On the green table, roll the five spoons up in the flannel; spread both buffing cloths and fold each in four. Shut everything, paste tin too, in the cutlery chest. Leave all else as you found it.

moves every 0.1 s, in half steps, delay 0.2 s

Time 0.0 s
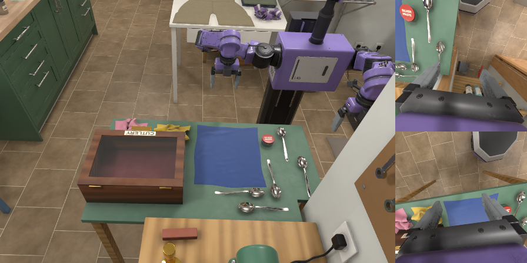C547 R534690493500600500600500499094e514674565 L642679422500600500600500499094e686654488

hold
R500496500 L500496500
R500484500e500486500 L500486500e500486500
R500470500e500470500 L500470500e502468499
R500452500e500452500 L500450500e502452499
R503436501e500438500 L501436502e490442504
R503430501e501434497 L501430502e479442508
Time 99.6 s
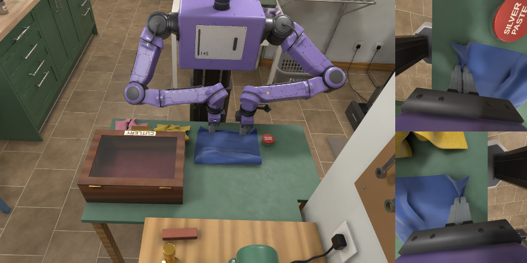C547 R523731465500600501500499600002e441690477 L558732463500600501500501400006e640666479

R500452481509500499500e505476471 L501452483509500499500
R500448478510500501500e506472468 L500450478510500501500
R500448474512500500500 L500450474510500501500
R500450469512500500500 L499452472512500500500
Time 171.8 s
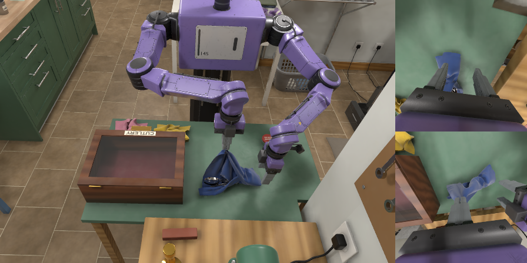C547 R529686404500600491600500500002e456642447 L566711393492600500500500400054e622655459

R495518522496500500500 L486506504
R491524530493500500500 L480508506500500496487
R489530535493498500500 L478512507500500493500
R489534538493498500500 L479514508500500493488
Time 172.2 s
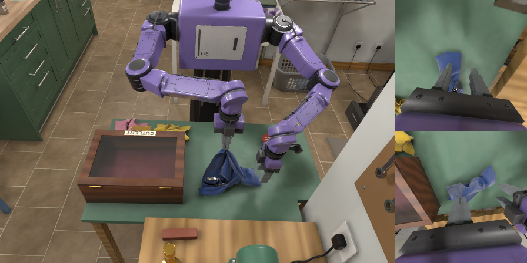C547 R529688406500599489600500500002e454644448 L564712393493600500500500400030e621655458

R489536538493500500500 L482516509500500493500
R491536539493500500500e471526511 L485516507500500493492
R491536539 L489516509500500493500
R492536540496500500500 L494518509
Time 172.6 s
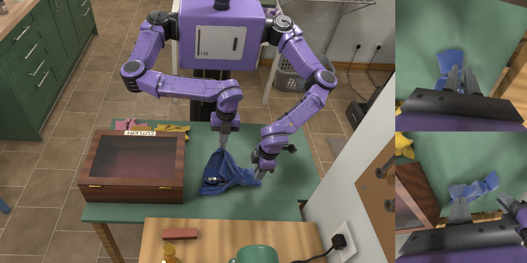C547 R527693412500599485600500500002e448647449 L561714394497600500500500400009e618656457

R491536539 L498518508e497512502
R494538542 L498518508499500498497e500512504
R492538540 L500518507e500514504
R495536541 L500518507500500500495
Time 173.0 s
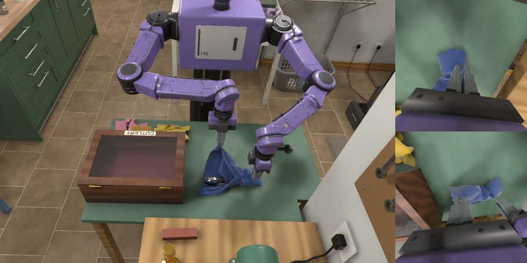C547 R526699419500598483600500500002e445651451 L561717395499600500500500400003e617657457

R494534539 L500520507
R495530534 L500518507
R496526527e489520509 L500516507
R497520521 L500512504
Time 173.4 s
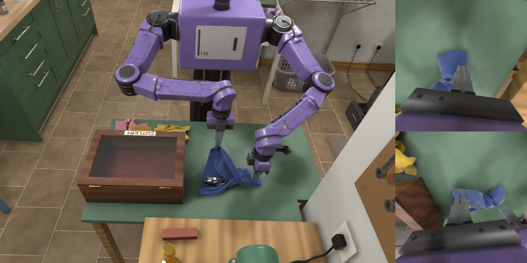C547 R525705425500598482600500500002e443653452 L560720397499600500500500400000e618658458

R499512513
R500506507
hold
hold
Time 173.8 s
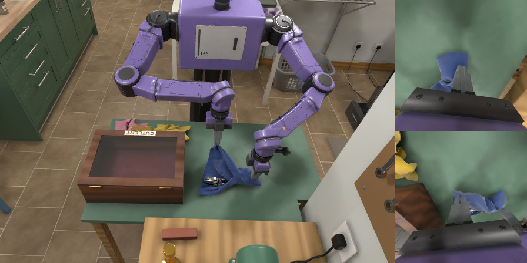C547 R525707427500598483600500500002e442655453 L561722397500600500500500400000e618659458

hold
hold
hold
L500502500
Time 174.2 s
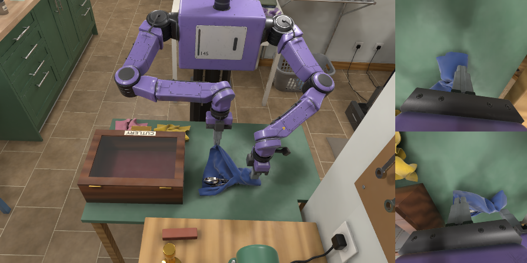C547 R525708427500598483600500500002e442655453 L561722397499600500500500400000e618659458

L501506502
L501510502
L501512502
L500512500499500498500
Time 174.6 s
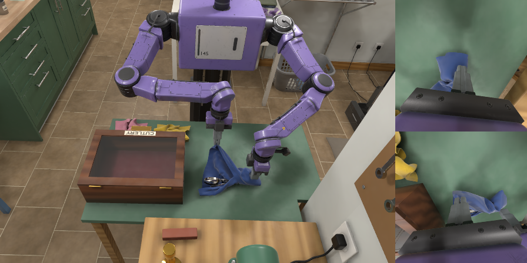C547 R525708427500598483600500500002e442655453 L561722397499600500500500400000e618659458

L500514500
L500514500
L500514500
L500514500
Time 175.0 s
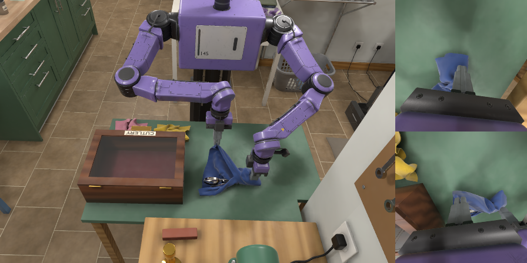C547 R525708427500598483600500500002e442655453 L561724397500600500500500400000e617660458

L501514502
L501514502
L501512502
L500512500e498512504
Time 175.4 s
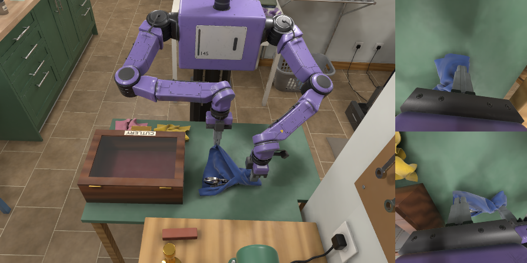C547 R525708427500598483600500500002e442655453 L561727397500600500500500400000e617661458

L498510501
L498508501
L500506500
L500504500
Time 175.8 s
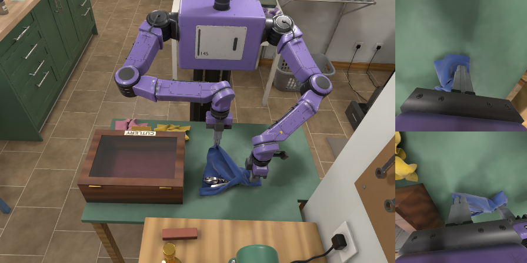C547 R525708427500598483600500500002e442656453 L561728397500600500500500400000e617662459

hold
hold
hold
L500502504
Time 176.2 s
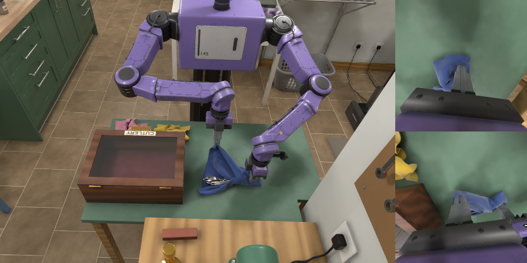C547 R525708427500598483600500500002e442655453 L561729397500600500500500400000e617662459

L500502512
L500502519
L501500523
L502502525
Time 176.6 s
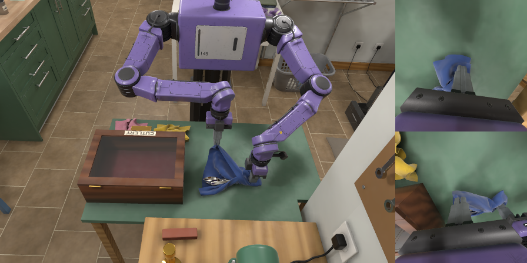C547 R525708427500598483600500500002e442655453 L561729399500600500499500400000e618662459

L500502526
L499504524
L499502524
L499502524
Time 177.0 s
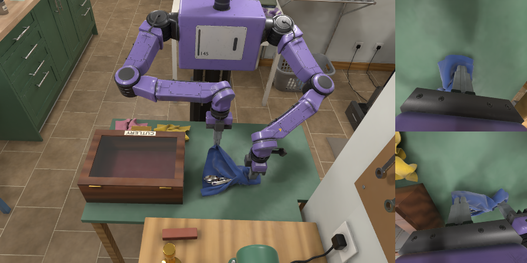C547 R525708427500598483600500500002e442655453 L561729402500600500500500400000e620662461

L500502526
L502502525
L502502525
L500502526
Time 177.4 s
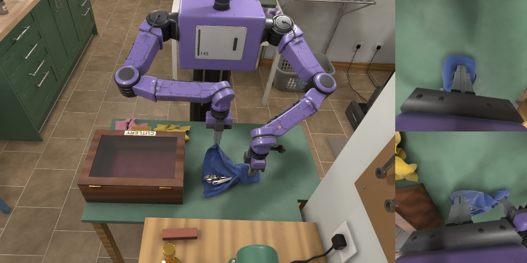C547 R525708427500598483600500500002e442655453 L561729406500600500500500400000e623662462

L500502526
L500502526
L500502526
L499502524
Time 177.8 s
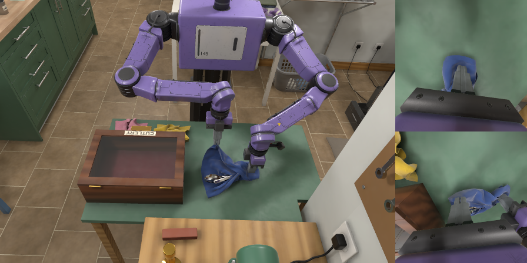C547 R525708427500598483600500500002e442655453 L561729410500600500500500400000e625661463

L502502525
L501502521
hold
hold
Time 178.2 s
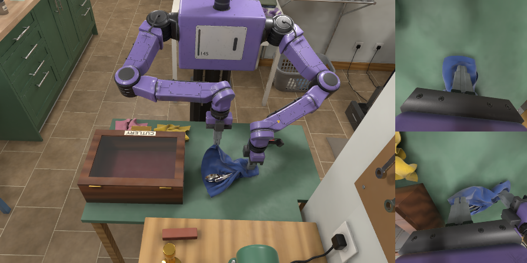C547 R525708427500598483600500500002e442655453 L561730414500600500500500400000e627661464

hold
hold
L500494500500500500510
L502484499500500500509
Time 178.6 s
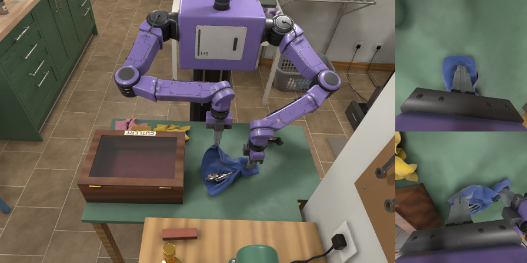C547 R525708427500598483600500500002e442655453 L561730415500600500500500400000e627661464

L505472497
L508462495500500500508
L506458491
L504458488500500500511e502486496
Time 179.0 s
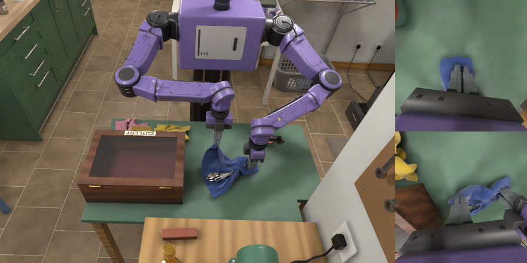C547 R525708427500598483600500500002e442655453 L561726414500600500500500400016e628659464

L502460480
L501464471500498500509
L499470465
L500476462500500500504
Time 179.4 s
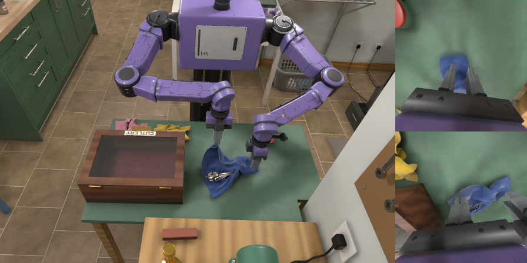C547 R525708427500598483600500500002e442655453 L562720412500600500500500400036e628657463

L499482465
L499486472
L500492481500500500500
hold
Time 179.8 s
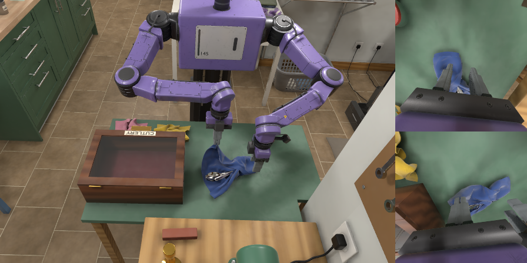C547 R525708427500598483600500500002e442655453 L562717406500600500500500400040e625655461

hold
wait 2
R498500501499500498500 L498498501500494500500
L498496501500488500500e497504499
R498500501497500499500 L497492502500478500500
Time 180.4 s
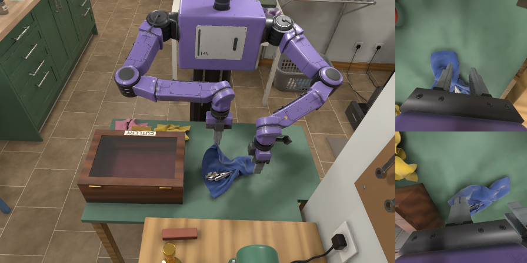C547 R525708427500598483600500500002e442655453 L562716405500600500500500400040e625654460

R498502501 L495490503500470500503
R497502502496500500500 L495490503500462500500
R498502504 L495490503500460500500
R498502504496500500500 L493488504500458500500
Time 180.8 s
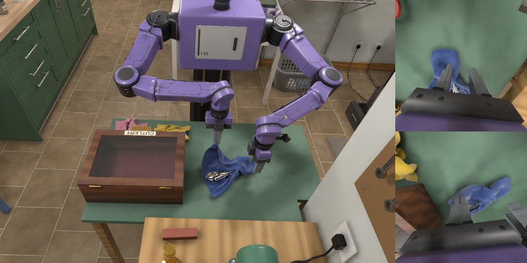C547 R524708428500598482600500500002e442656453 L561715405500600500512500401043e625654460

R498502504 L493490504500458500500e498494497
R497502502496500500500 L493490504500458500500
R497502502 L492492505500458500500
R497502502496500500500 L492494505500458500500
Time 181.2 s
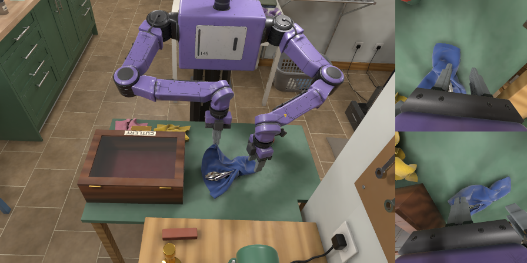C547 R524708428500598480600500500002e441656454 L560713406500600500534500406043e625652460

L492494505500456500503
R498502504496500500500 L493496507500456500500e498494497
L493496507500458500500e499496498
R498502504497500499500 L490498506501458502500e496500498
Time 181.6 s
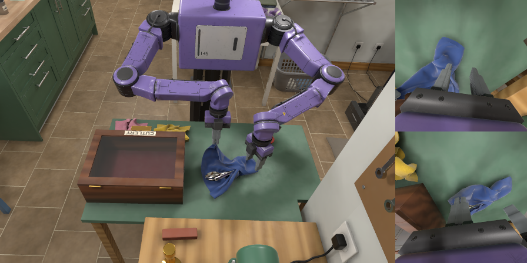C547 R523708428500597477600500500002e440656454 L559712407500600500555500417046e624650459

R498502504497500499500 L490500506501458502500
L488500508500458500500
R497502502 L488502508500458500500
R497502502 L486502511500458500500
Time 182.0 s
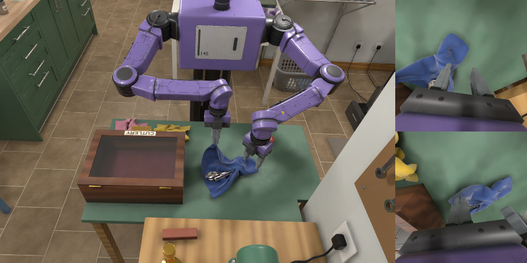C547 R523709429500597476600500500002e440656454 L558712408500600500573500432046e624650459

R495502503 L486504511500458500500
L484504512500458500500e496500498
R498502504 L486506511500458500500
R498502504 L486508511500458500500
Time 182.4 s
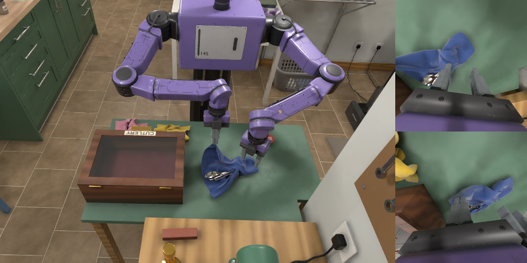C547 R523709429500597475600500500002e439656454 L556713409500600500587500451046e623649458

L486508511500458500500
R497502502 L487508509500458500500
L487510509500458500500e493502497
L490510506500456500500
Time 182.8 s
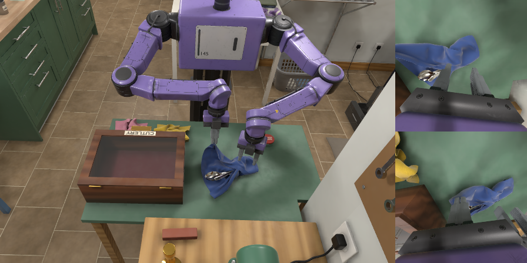C547 R522709430500597475600500500002e439656455 L553714411500600500596500472046e622648457

L493512504500458500500
L495520503500470500500
L497530502
L498538501
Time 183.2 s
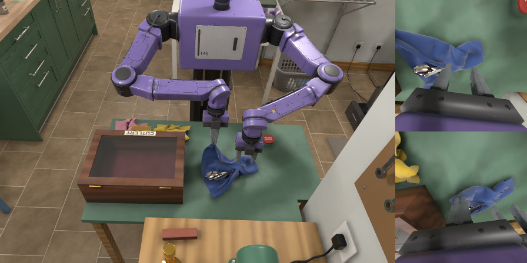C547 R522710430500597475600500500002e439656455 L552715412500600500600500495046e621648457

L498544501e495526503
L498540501
L498532501
L500520500
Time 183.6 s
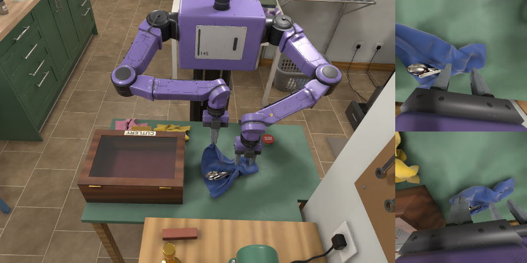C547 R522710430500597475600500500002e439656455 L551721412500600500600500500046e620652457

hold
hold
hold
hold
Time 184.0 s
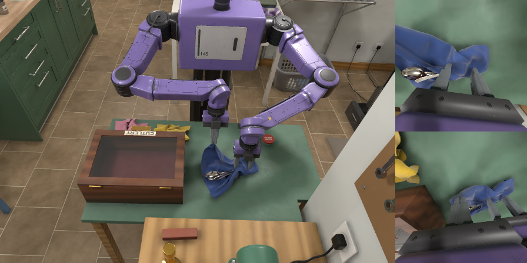C547 R522710430500597475600500500002e439656455 L551725412500600500600500499046e620653457

L500500500500500500496
hold
L500500500500500500496
L500500500500500500496
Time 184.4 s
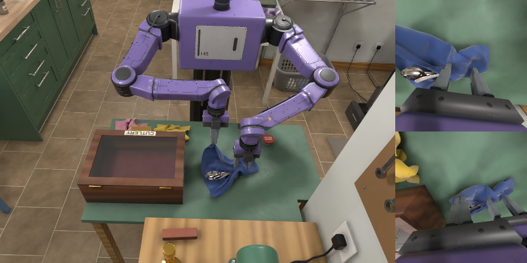C547 R522710430500597475600500500002e439656455 L551725412500600500600500499042e620653457

L500500500500500500496
hold
L500500500500500500496
hold
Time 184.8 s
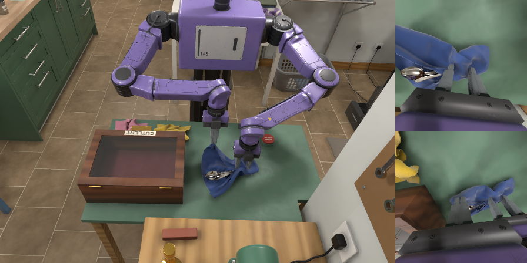C547 R522710430500597475600500500002e439656455 L551725412500600500600500499035e620653457

L500500500500500500496
hold
L500500500500500500496
hold
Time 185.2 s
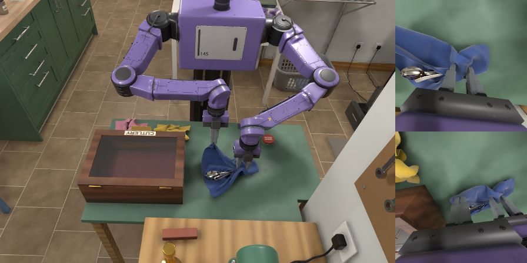C547 R522710430500597475600500500002e439656455 L551725412500600500600500499027e620653457

L500500500500500500497
hold
hold
hold
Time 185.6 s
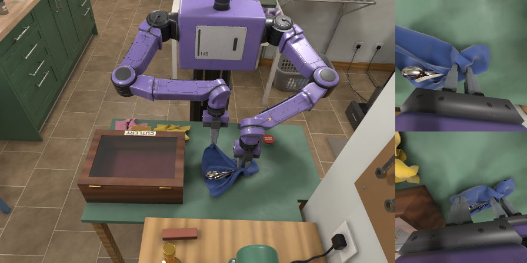C547 R522710430500597475600500500002e439656455 L551725412500600500600500499020e620653457

L501500502500500500496
hold
L501500502500500500497
L500500500
hold
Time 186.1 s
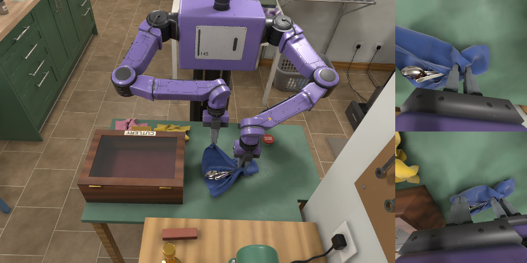C547 R522710430500597475600500500002e439656455 L551725412500600500600500499013e620653457

hold
L500500500500500500497
L500500500500500500497
L500500500500500500497
hold
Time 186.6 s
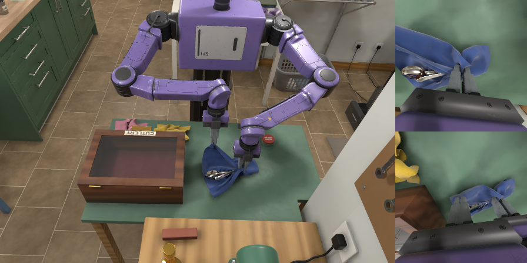C547 R522710430500597475600500500002e439656455 L551725412500600500600500499010e620653457

L500500500500500500497
hold
hold
hold
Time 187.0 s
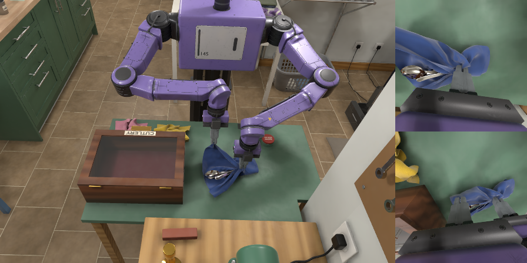C547 R522710430500597475600500500002e439656455 L551725412500600500600500499002e620653457

hold
L502502499500500500506
hold
hold
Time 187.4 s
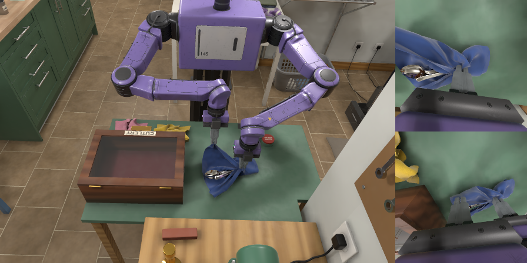C547 R522710430500597475600500500002e439656455 L551725412500600500600500499003e620653457

L500500500
hold
hold
hold
L500496500
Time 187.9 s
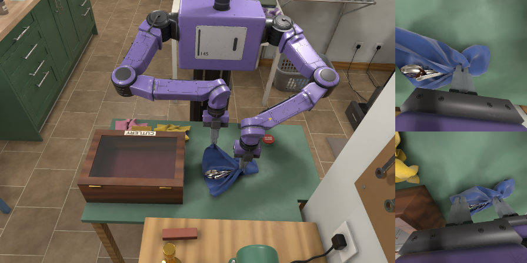C547 R522710430500597475600500500002e439656455 L551725412500600500600500499003e620653457

L500490500
L500486500
L500484500
L500484500
L500484500
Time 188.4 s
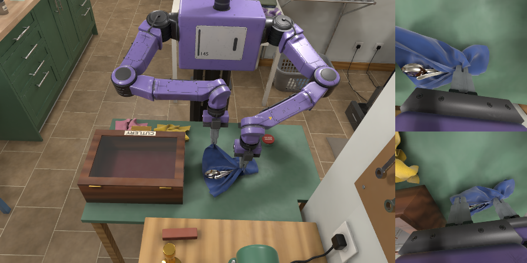C547 R522710430500597475600500500002e439656455 L551723412500600500600500499003e620652457

L501484502
L500484500
L500484500
L500484500
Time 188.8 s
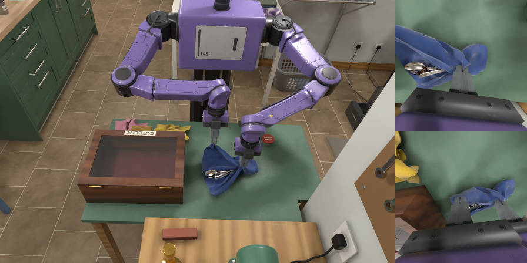C547 R522710430500597475600500500002e439656455 L551721412500600500600500499003e621650457

L498484501e500498500
L499484503
L500484500500498500500
L500484500
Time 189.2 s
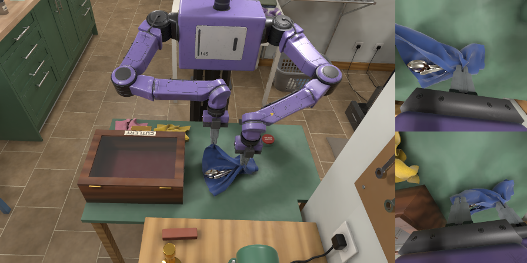C547 R522710430500597475600500500002e439656455 L551718412500600500600500499003e621649457

L500484500
L500484500
L500484500
L500482500
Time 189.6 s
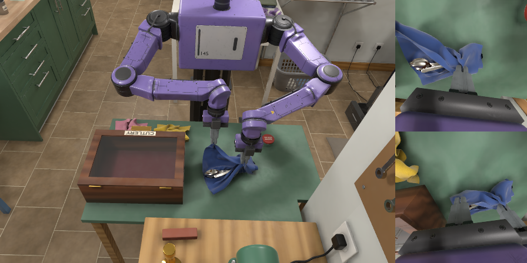C547 R522710430500597475600500500002e439656455 L551716412500600500600500500003e621648457

L500482500
L500482500
L500484500
L501484502
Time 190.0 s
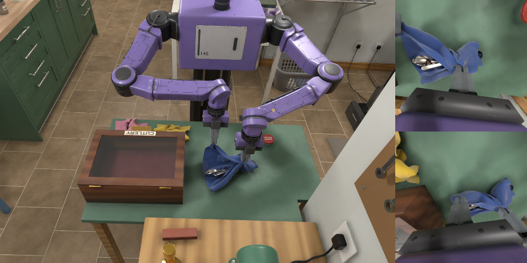C547 R522710430500597475600500500002e439656455 L551713412500600500600500500003e621647456

L501484502
L500484500
L500484500e499496498
L500486500e500500500
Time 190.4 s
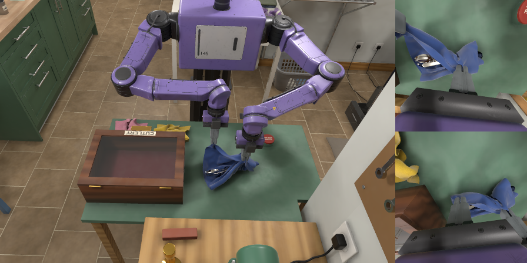C547 R522710430500597475600500500002e439656455 L551711412500600500600500500003e622645456

hold
hold
hold
hold
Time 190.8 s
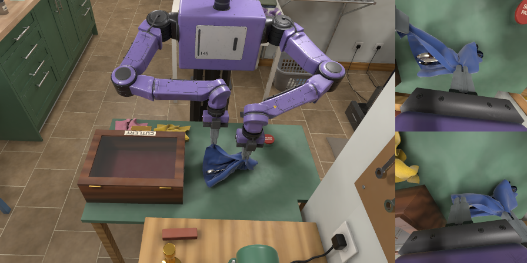C547 R522710430500597475600500500002e439656455 L551709412500600500600500500003e622645456

hold
hold
hold
hold
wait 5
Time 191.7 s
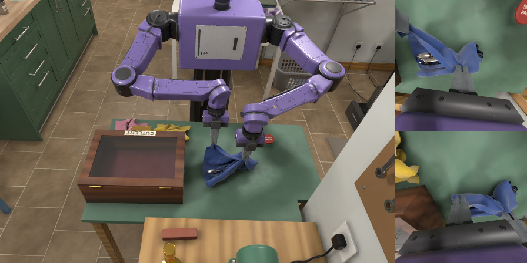C547 R522710430500597475600500500002e439656455 L551709412500600500600500500003e622645456

hold
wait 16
L499504503
L500510504
L500518507
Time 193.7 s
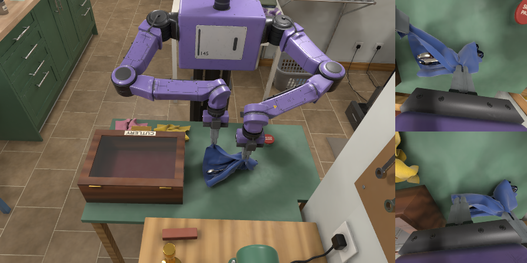C547 R522710430500597475600500500002e439656455 L551709412500600500600500500003e622645456

L502522511
L501528513
L501530516
L502532518
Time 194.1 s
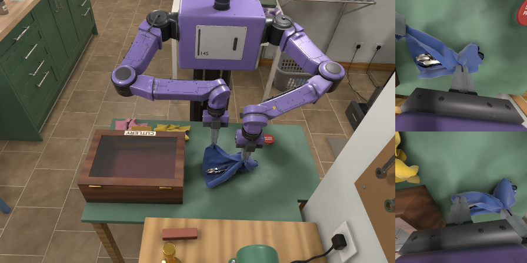C547 R522710430500597475600500500002e439656455 L551712413500600500600500500003e622647457

L502532518e504520507
L503532519
L503530519
L503528519
